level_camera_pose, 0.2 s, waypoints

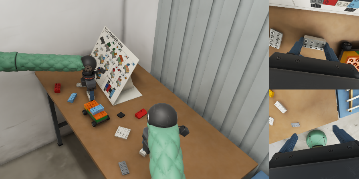R 106 738 499, 0 100 0, 46 0 -89, 110. L -200 968 1081, 0 100 0, 37 0 -93, 62. Base. Camera 993, 3 65 76, 100 -5 0
R526684375500600500546500411110 L450742520500600500537500407062 B500500500

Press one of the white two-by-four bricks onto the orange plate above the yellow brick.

L451732518500600500529500404053
